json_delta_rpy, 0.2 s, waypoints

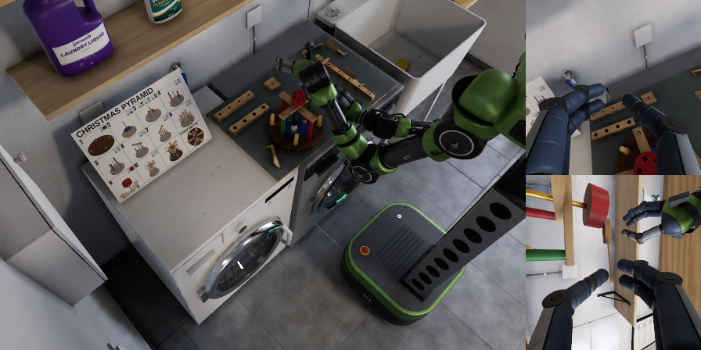R 554 128 1052, 84 30 46, -51 10 86, 12, tips 0 -15 144, 12 14 146, -12 14 146. L 678 232 1168, 90 -5 -43, -25 -87 -41, 22, tips 0 20 145, 12 -19 147, -12 -19 147. Base. Camera -33 1015 2198, 37 -36 -86, -68 -73 1

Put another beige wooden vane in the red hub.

{"right": {"position": {"x": -24.8, "y": -9.3, "z": -10.7}, "grip": 0.13, "thumb": {"thumb_x": 0.0, "thumb_y": -2.6, "thumb_z": 1.0}, "index": {"index_x": 0.0, "index_y": 2.5, "index_z": 0.0}, "middle": {"middle_x": 0.0, "middle_y": 1.5, "middle_z": 0.0}}, "left": {"position": {"x": 6.0, "y": -24.9, "z": -4.4}, "rotation": {"roll": 14.6, "pitch": -8.8, "yaw": -13.7}, "thumb": {"thumb_x": 0.0, "thumb_y": 0.1, "thumb_z": 0.0}, "index": {"index_x": 0.0, "index_y": 0.4, "index_z": -0.2}, "middle": {"middle_x": 0.0, "middle_y": -0.1, "middle_z": 0.0}}}
